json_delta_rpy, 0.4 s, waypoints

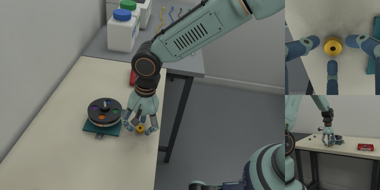R 428 -41 27, 1 0 -100, 82 -58 1, 44, tips 0 -30 146, 26 15 147, -26 15 146. Camera 392 411 547, 7 -76 -65, -98 -16 8

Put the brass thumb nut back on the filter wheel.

{"arm": {"position": {"x": 0.1, "y": -0.4, "z": -7.1}, "rotation": {"roll": 0.1, "pitch": -0.1, "yaw": 0.0}, "thumb": {"thumb_x": 0.0, "thumb_y": 0.5, "thumb_z": 0.1}, "index": {"index_x": 0.0, "index_y": -0.1, "index_z": 0.1}, "middle": {"middle_x": 0.3, "middle_y": -0.1, "middle_z": 0.0}}}
